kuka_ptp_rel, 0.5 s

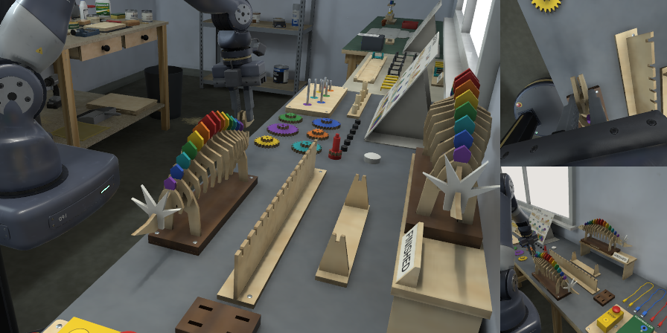R joints -55 36 87 -9 52 -29, 357 375 142, 16 0 -99, 99 0 16, 17. Torso joints 505. Base. Camera 721 -600 491, -30 86 -42, 94 35 4

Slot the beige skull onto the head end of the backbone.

PTP_REL {A1 -0.02, A2 0.96, A3 0.47, A4 -0.19, A5 -1.42, A6 0.33}
GRIP(0.1)
